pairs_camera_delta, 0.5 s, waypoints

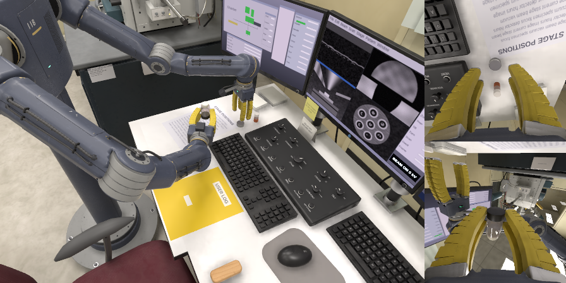R -27 -114 1108, 12 -71 69, -99 -9 8, 33. L 129 -125 1243, 0 69 72, -37 -67 64, 54. Camera 1616, 0 -70 -72

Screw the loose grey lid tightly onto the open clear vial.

R: position x=+0 y=+0 z=+0 grip=-32 | L: position x=+4 y=+41 z=+44 rotation rx=+0.0 ry=+0.4 rz=-0.3 grip=-3
